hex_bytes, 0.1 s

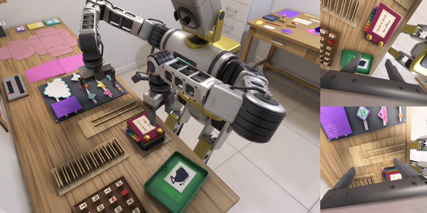R -246 540 682, 0 100 0, 81 0 59, 110. L -1 519 513, 0 100 0, 63 0 77, 70. Base. Camera 697, 0 68 73, 100 0 0

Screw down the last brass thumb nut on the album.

done
